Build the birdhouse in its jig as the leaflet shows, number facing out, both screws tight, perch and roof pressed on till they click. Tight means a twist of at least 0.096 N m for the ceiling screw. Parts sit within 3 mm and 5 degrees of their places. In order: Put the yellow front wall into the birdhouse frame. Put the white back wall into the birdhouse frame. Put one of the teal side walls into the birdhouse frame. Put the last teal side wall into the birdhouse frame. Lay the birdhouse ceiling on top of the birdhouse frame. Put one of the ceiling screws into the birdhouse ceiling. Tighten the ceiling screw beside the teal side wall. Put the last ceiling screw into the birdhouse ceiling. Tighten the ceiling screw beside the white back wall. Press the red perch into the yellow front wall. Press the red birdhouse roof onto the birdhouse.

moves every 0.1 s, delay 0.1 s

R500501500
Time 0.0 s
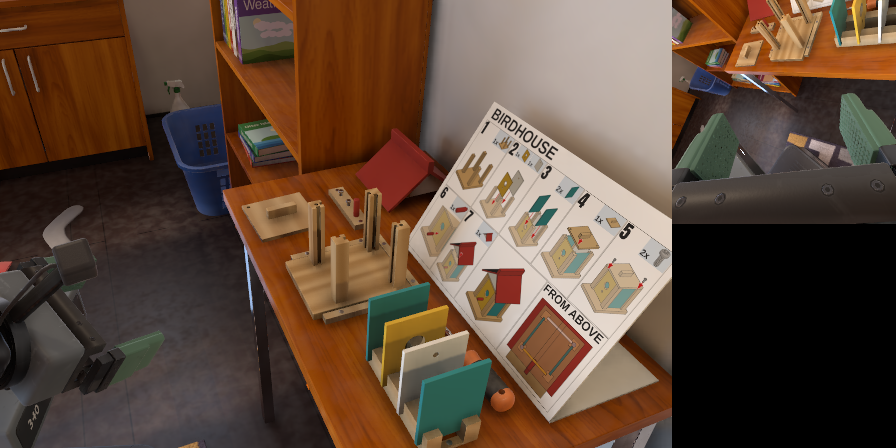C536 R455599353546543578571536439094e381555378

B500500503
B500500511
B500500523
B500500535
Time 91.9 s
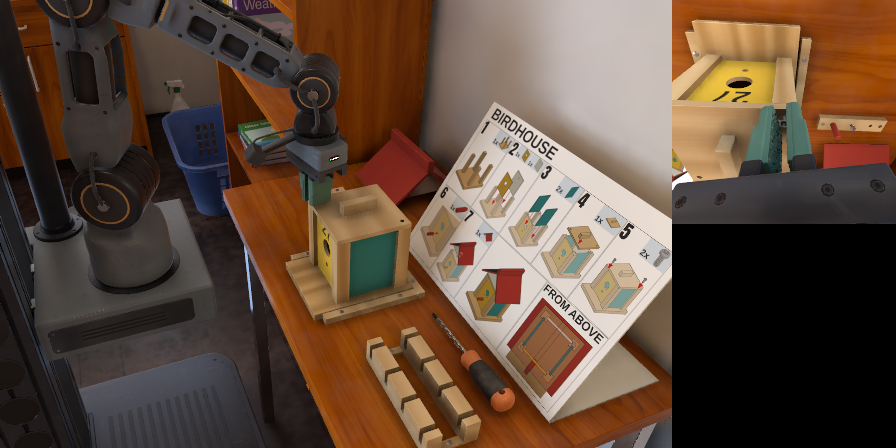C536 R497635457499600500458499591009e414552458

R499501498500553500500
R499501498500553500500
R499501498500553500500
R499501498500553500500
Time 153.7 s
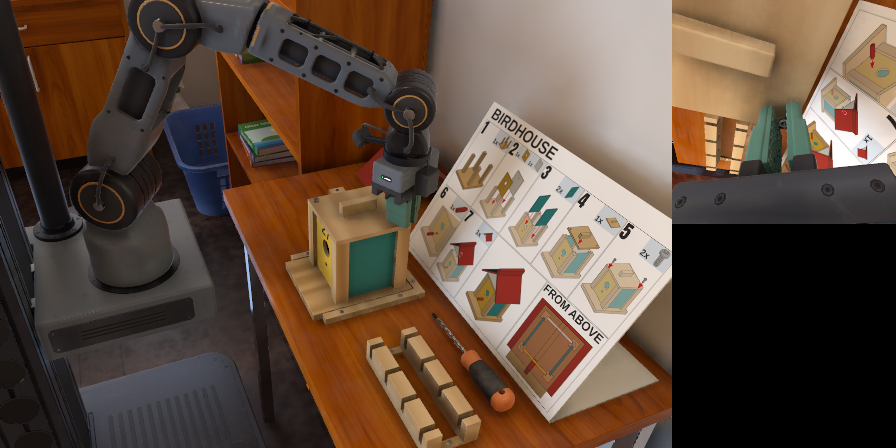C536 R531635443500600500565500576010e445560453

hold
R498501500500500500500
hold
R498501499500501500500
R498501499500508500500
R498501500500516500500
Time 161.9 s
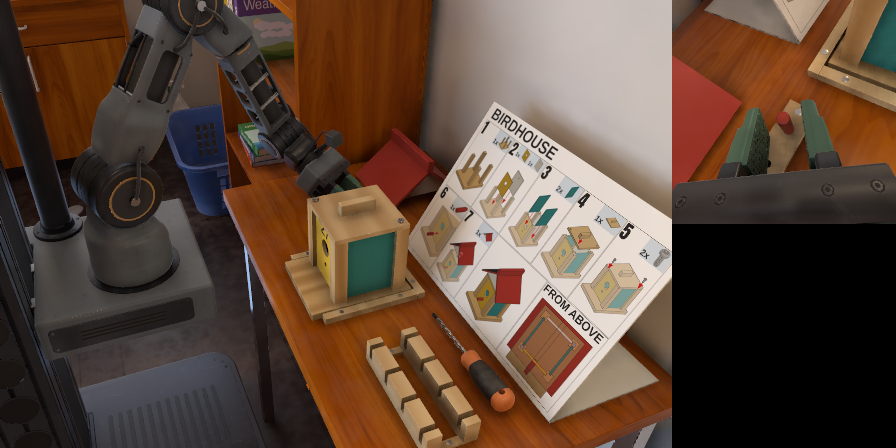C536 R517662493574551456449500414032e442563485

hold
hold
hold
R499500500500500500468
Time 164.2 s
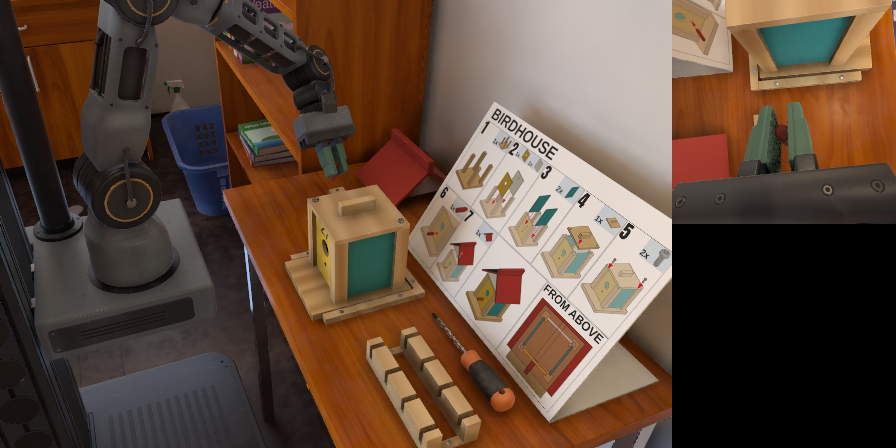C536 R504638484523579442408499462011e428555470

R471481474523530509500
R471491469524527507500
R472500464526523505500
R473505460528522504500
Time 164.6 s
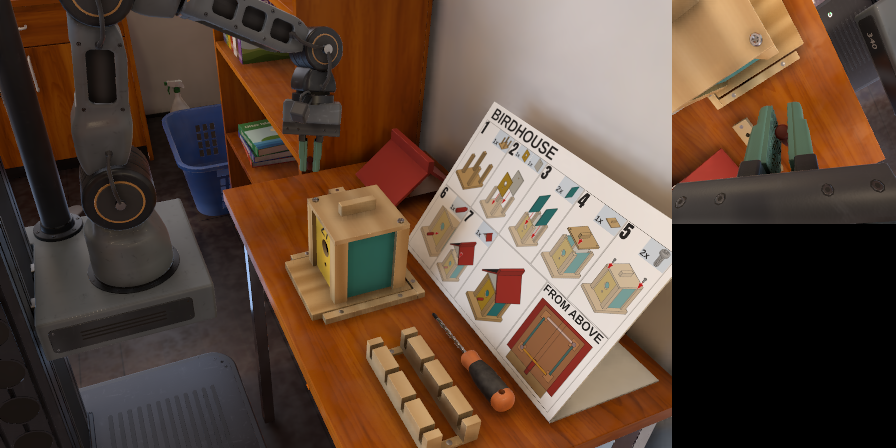C536 R492631473492596472400492503011e417552460

R475509461527522503500
R479511463526523502500
R486515467523526501500
R493519471520529501500
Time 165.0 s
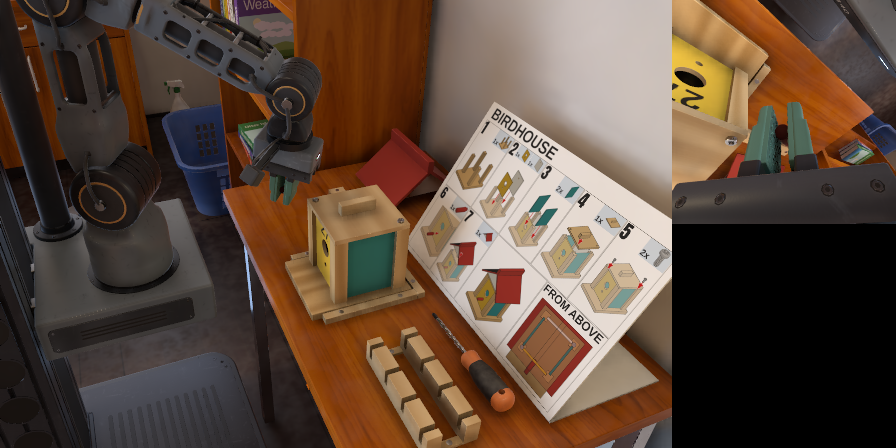C536 R483635457487598517407482532011e407552458

R501525476519533500500
R507529480516536498500
R511531482514537497500
R513531484512535497500
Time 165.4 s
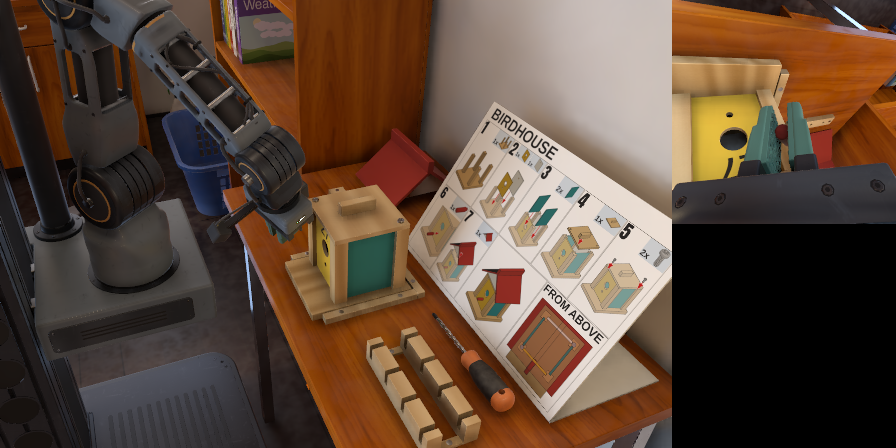C536 R485646447505589546433469567011e415552456

R512530488510530497500
R509527491508523497500
R506521494505516497500
R504515497502509498500
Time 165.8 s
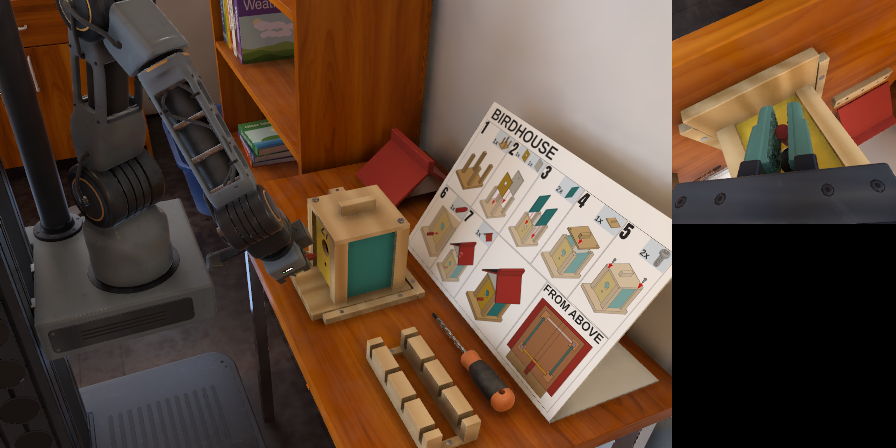C536 R490658443530581551463460584011e425554449

R501510500501504500500
R499506500
R498503500500500500500
hold
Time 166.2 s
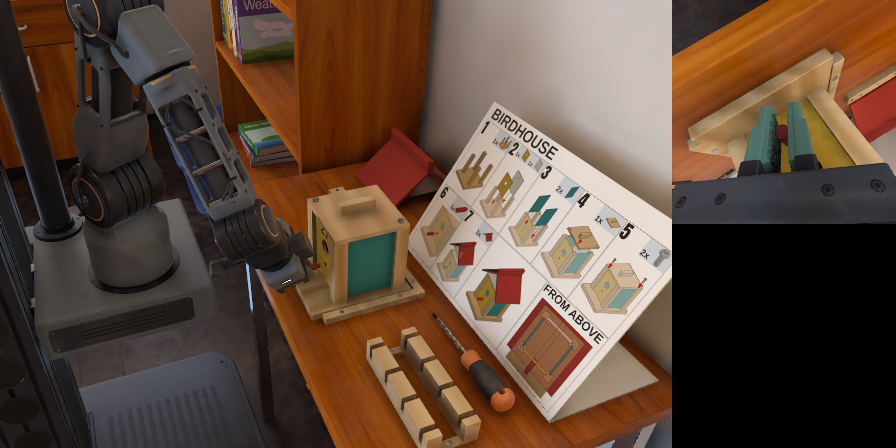C536 R491662443533580551468459585011e428555446

hold
hold
R500501499
R501501499
R502501500
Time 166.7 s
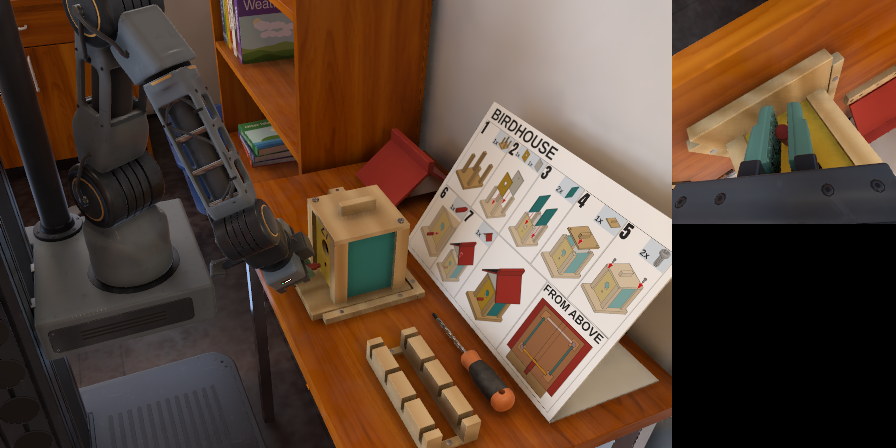C536 R491662443533580551468459585011e428555446

R503501500
R503501500
R503501501
R503501501
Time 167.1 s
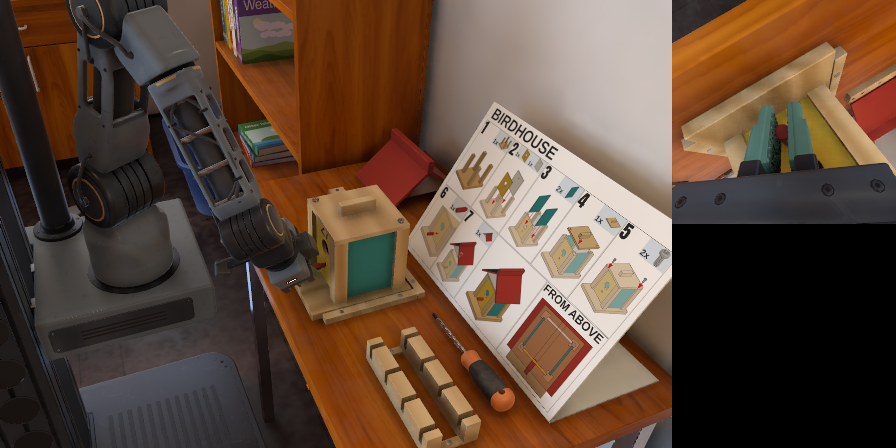C536 R493662443533580551468459585011e429555446

R503501501
R503501500
R503501500
R503501500
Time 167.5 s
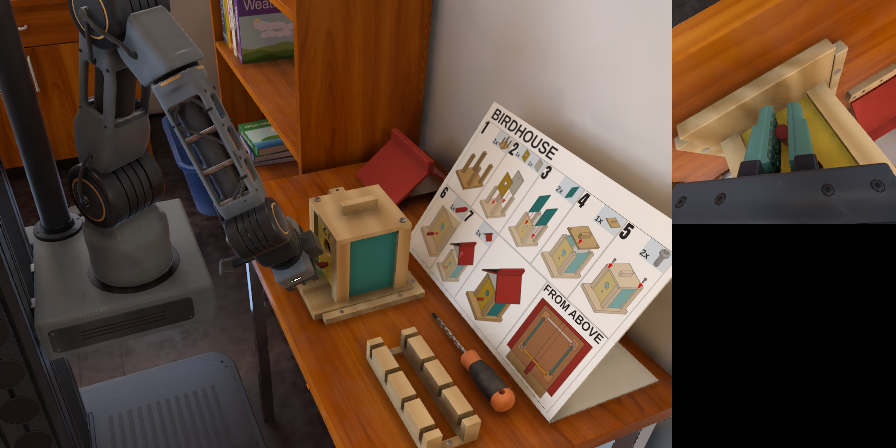C536 R495662444533580551468459585011e430555446

R503501501
R504501501
R504501502
R504501501
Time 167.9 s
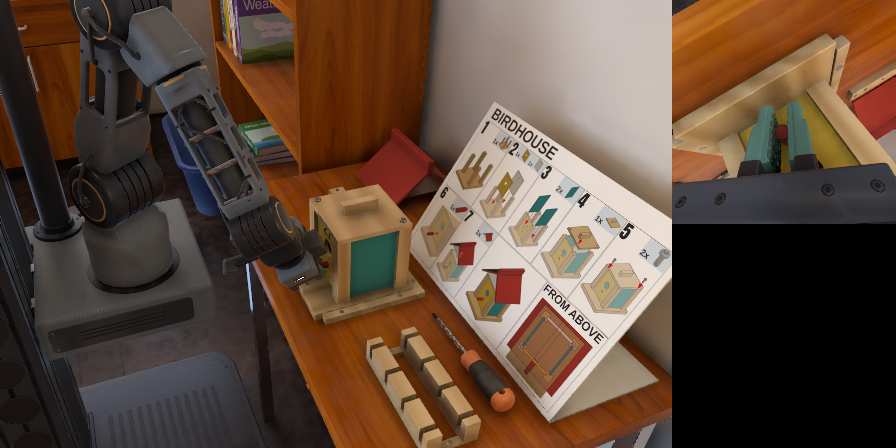C536 R496662444533580550468459586011e431555446

R504501501
R499501500
hold
hold
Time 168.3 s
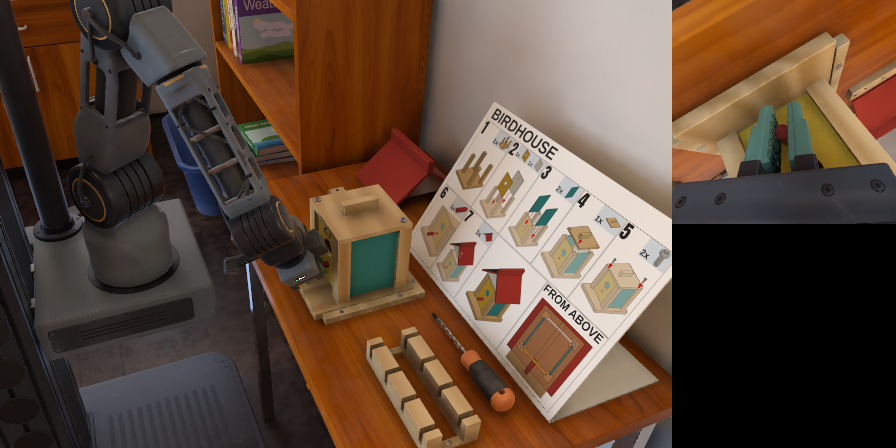C536 R496662445533580550468459586011e430555446

hold
hold
hold
R499501500
hold
hold
hold
R499501500500500500519
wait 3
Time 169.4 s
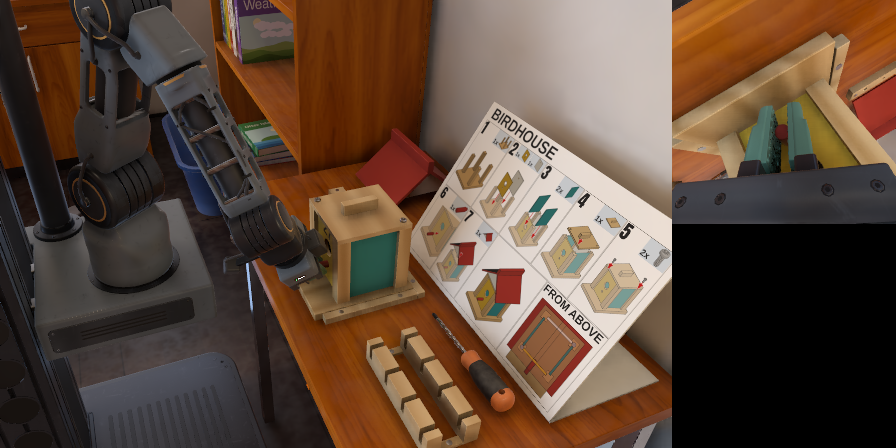C536 R496662445533580550468459586016e430555446

hold
hold
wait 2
R497497496
R496492493500500500514
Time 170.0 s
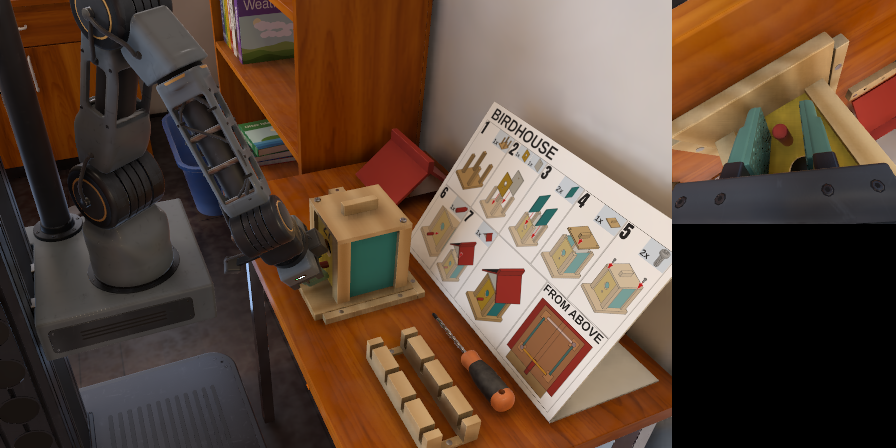C536 R496662445533580550468459586030e430555446

R494483491
R493473489500501499500
R492462488500502498500
R493456489500503498500
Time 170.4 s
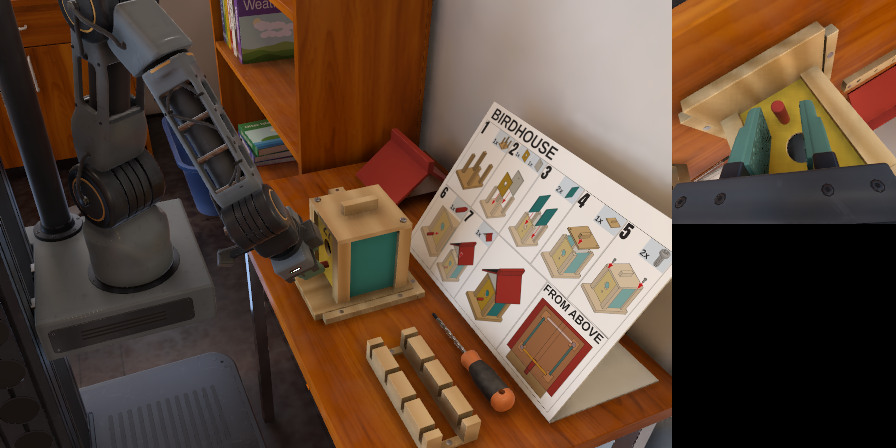C536 R494654441534580550469460586030e424554449

R494452489500503498500
R494450489500504498500
R497455494500505499500
R500461500499507501500
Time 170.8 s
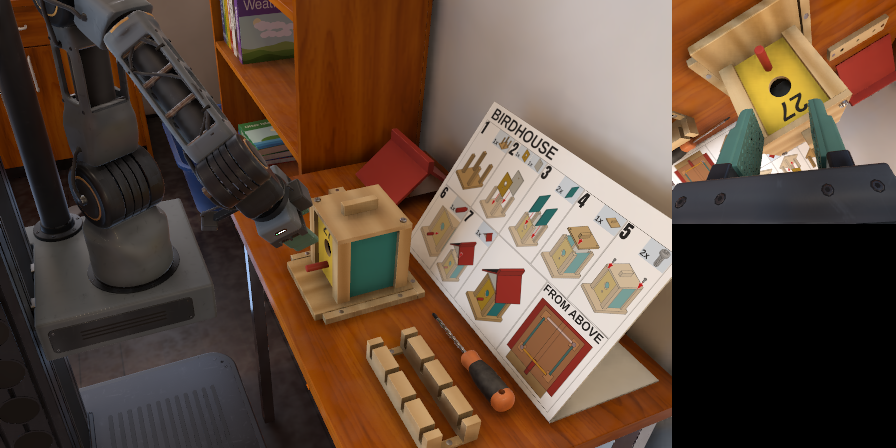C536 R492633437539579547472461588044e411552459

R507474511498510505500
R513485521497513508500
R519496530496516511500
R522503537496519513500
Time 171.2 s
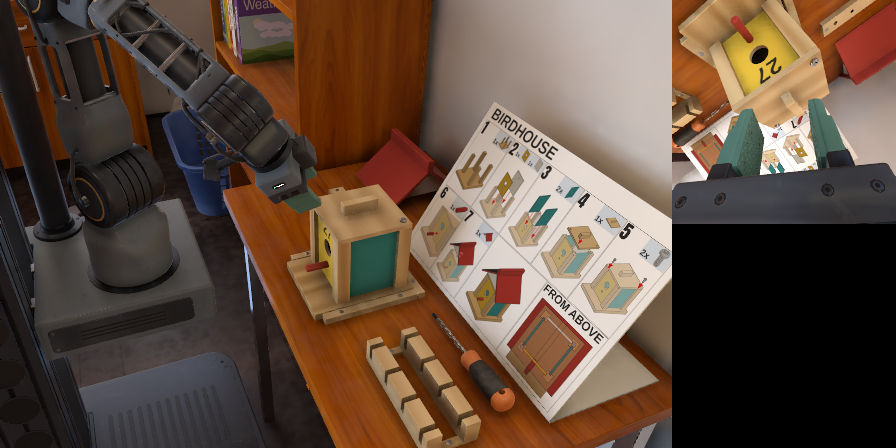C536 R495620442540583538488463592044e402553464

R524507541496520514500
R524507541496520514500
R524508542497520514500
R524508543498519515500
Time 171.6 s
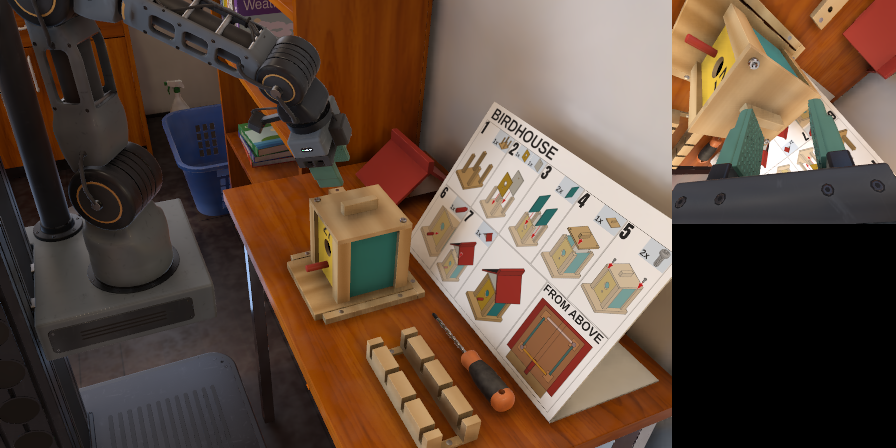C536 R506622459530593521523472593044e405552459

R524508544501519515500
R524508544503518515500
R523508544504518515500
R524508545505518515500
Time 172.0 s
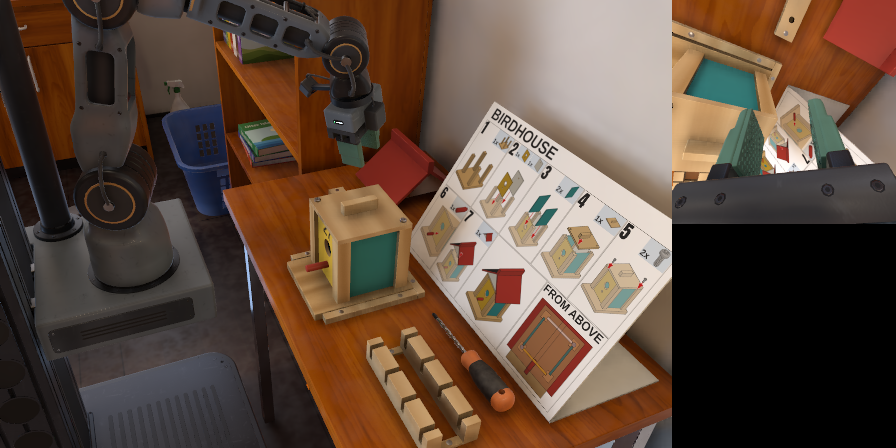C536 R517625479513598514554481582044e424553460

R523508545505517514500
R523509545506517513500
R523511544506515512500
R523513543506514511500
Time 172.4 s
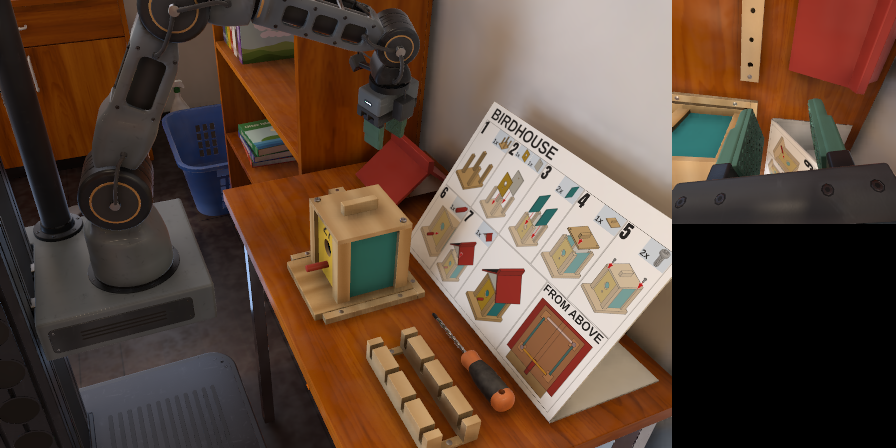C536 R529628502494598521579492561044e449562469

R523516542506512509500
R521517540506511507500
R517518534505509505500
R513519526504507503500
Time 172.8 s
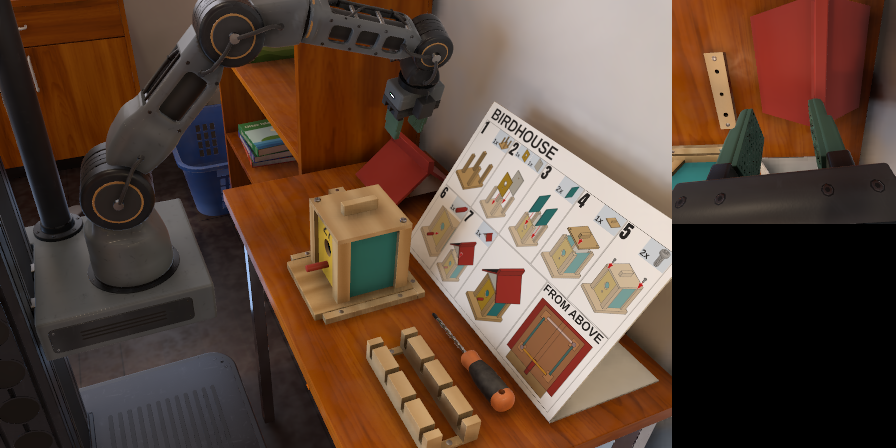C536 R539633518487595528588498547044e460572475

R508517517504504502500
R504514510503503502500
R501509503
R498506500
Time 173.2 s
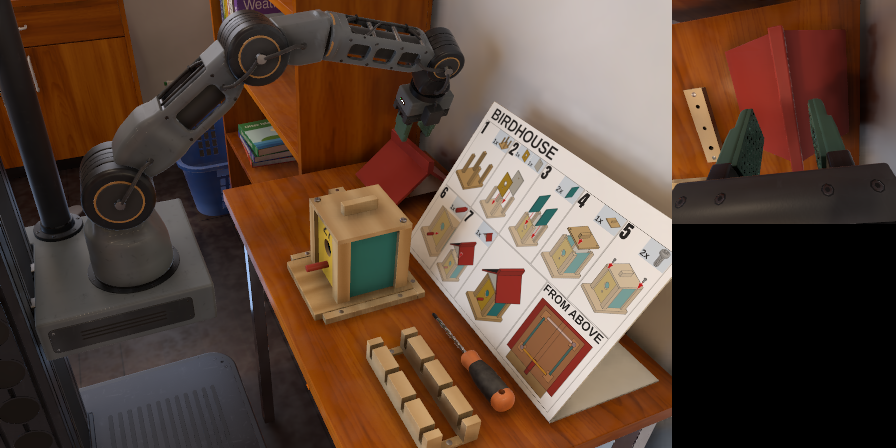C536 R544641528485593534592501540044e468580480

hold
hold
R498501498
hold
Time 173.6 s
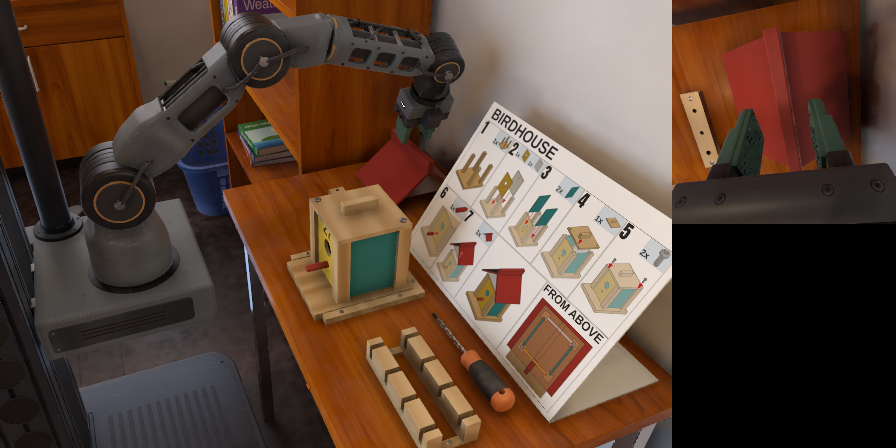C536 R544642528485593534592500540044e468580480

hold
R497500499
hold
R498500500
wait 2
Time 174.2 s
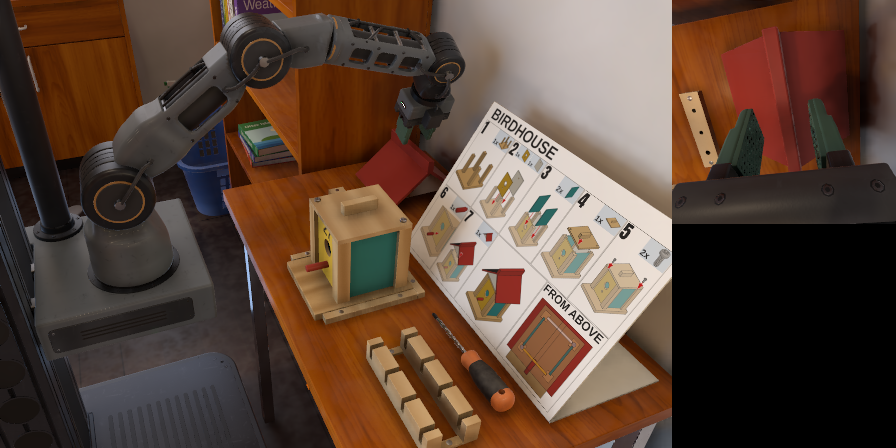C536 R544642528485593534592500540044e468581480

hold
R496510499499500499500
R495519499498500499500
R496520500
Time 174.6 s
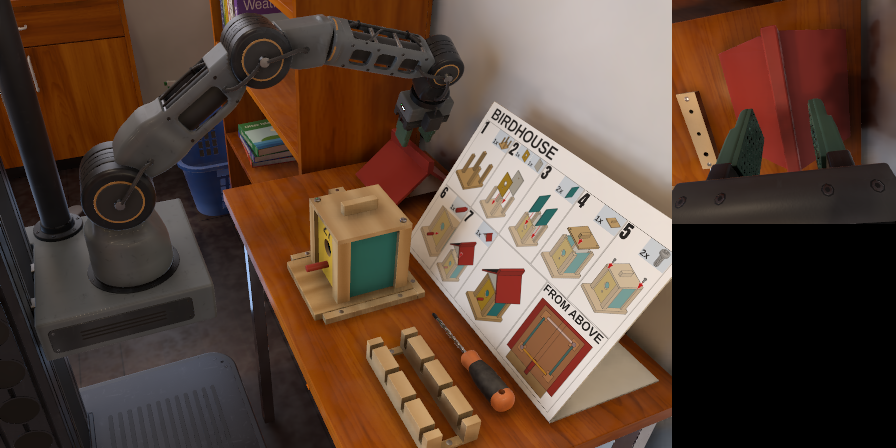C536 R544644528486593533592500540044e468581480

R497517499
R497510499
hold
hold
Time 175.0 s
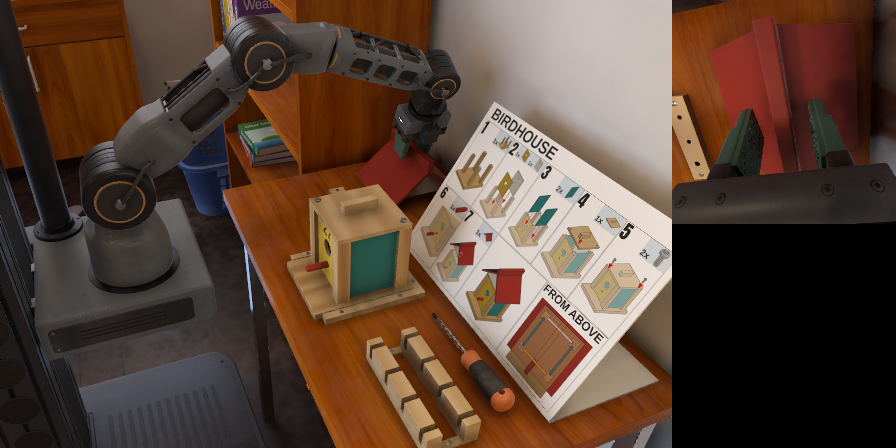C536 R544650528486594532592500540044e469582481

R497500499500500500460
R497500499500500500460
R498500499500500500460
hold
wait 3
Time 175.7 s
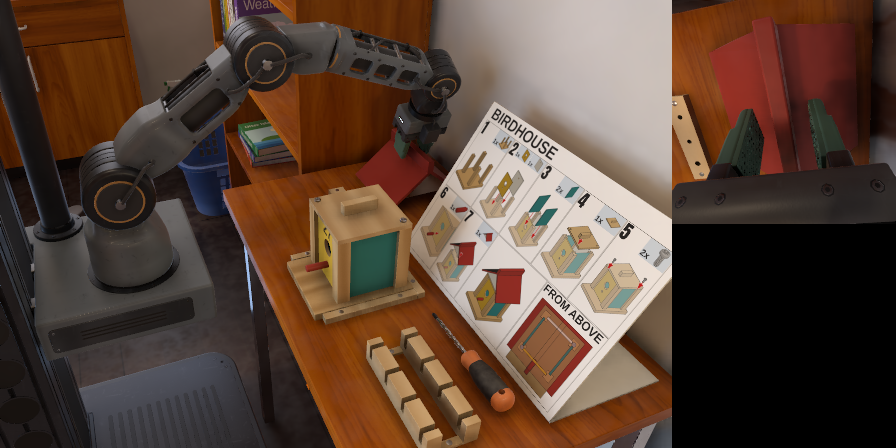C536 R544650528485594532592501540044e469582481

hold
R497500499500500500466
hold
hold
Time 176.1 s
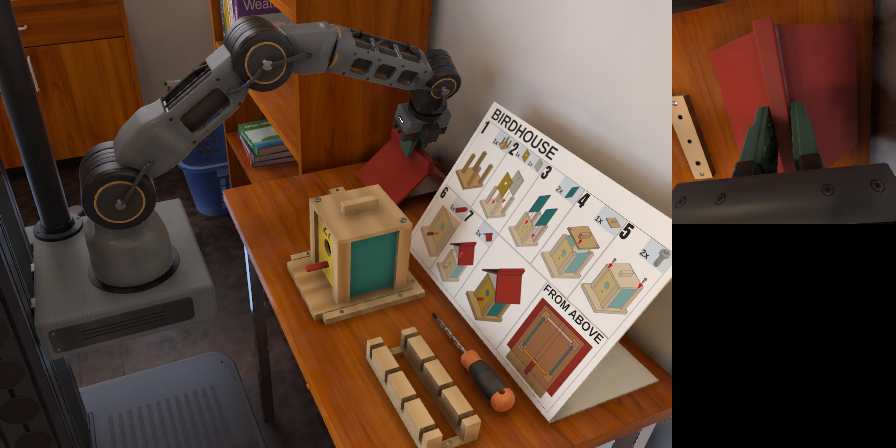C536 R544650528485594532592501540014e469582481

hold
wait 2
R497497498
R496491498
R493482494500503500500
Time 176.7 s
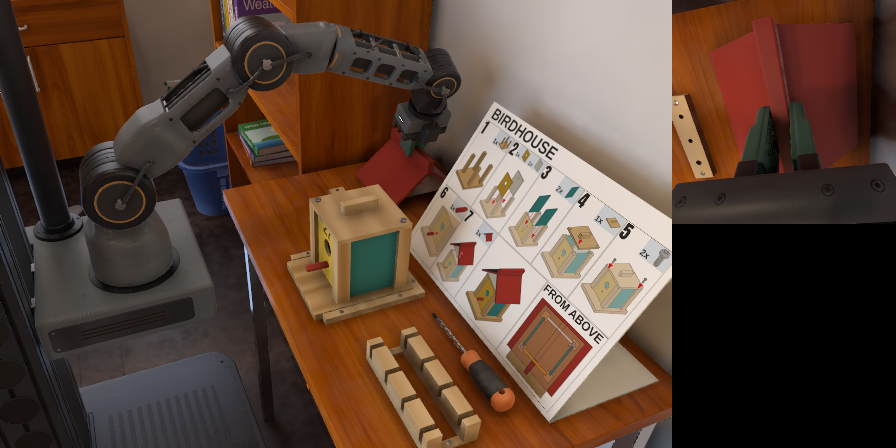C536 R543649528485594532592501540014e468582481

R489475490500506499500
R484469484501508499500
R480465480501510500500
R477464477500513500500
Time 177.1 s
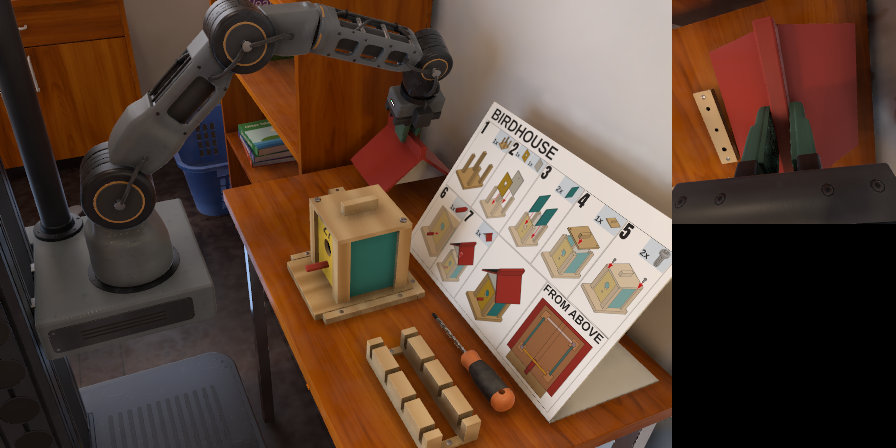C536 R539638523489594534595500530014e462574477

R476464475500515500500
R478465471500517500500
R481467468500519501500
R484469465500523501500
